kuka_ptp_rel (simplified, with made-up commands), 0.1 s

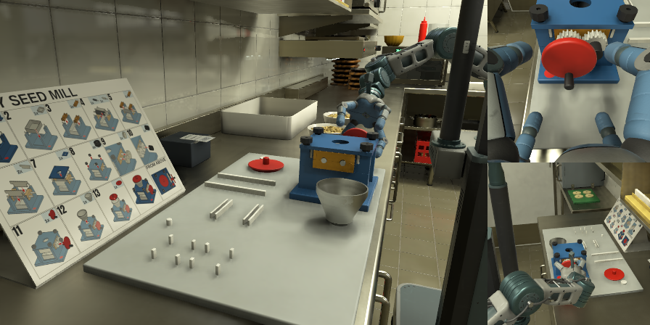R joints 7 -120 56 68 -53 10 104, -245 399 960, -88 4 -48, 37 69 -62, 116, tips 0 -68 158, 67 0 157, 0 67 157, -67 0 158. Torso joints 571. Base. Camera -1287 323 1199, 89 35 -30, 36 -93 1

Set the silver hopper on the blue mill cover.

PTP_REL {A1 -3.42, A2 0.74, A3 -2.47, A4 -1.12, A5 3.65, A6 7.22, A7 2.59}
GRIP(116.4)
